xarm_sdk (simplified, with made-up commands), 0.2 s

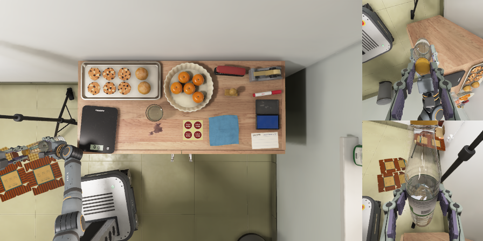R 481 27 770, 25 76 -60, 97 -16 20, 55. L 465 80 886, 12 -40 -91, 91 -31 26, 30. Camera 460 -630 2117, 3 0 -100, -16 -99 0
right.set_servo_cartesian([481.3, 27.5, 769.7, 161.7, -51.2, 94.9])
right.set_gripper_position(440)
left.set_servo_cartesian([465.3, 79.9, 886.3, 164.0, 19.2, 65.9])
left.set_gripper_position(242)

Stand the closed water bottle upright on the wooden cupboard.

right.set_servo_cartesian([481.3, 27.9, 770.4, 161.5, -51.2, 95.2])
right.set_gripper_position(416)
left.set_servo_cartesian([464.2, 79.3, 886.3, 161.1, 16.6, 56.0])
left.set_gripper_position(146)
